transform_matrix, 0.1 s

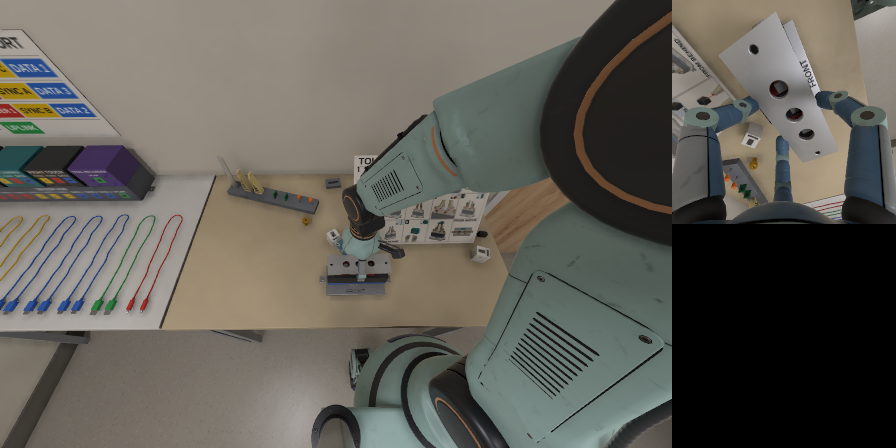R 287 149 128, -3 -1 -100, -53 85 1, 66, tips 0 -39 146, 42 23 147, -32 16 146. Base. Head 0 58. Camera 38 210 705, 53 0 -85, 0 -100 0
matrix: -0.847 -0.532 -0.025 0.287 -0.532 0.847 -0.007 0.149 0.025 0.008 -1.000 0.128; gripper: 0.066; thumb: 0.000 -0.039 0.146; index: 0.042 0.023 0.147; middle: -0.032 0.016 0.146
base: 0.000 0.000 0.000
head: -0.002 1.012

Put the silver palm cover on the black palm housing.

matrix: -0.849 -0.528 -0.025 0.287 -0.528 0.849 -0.007 0.150 0.025 0.007 -1.000 0.128; gripper: 0.051; thumb: 0.000 -0.033 0.144; index: 0.026 0.014 0.144; middle: -0.024 0.017 0.145
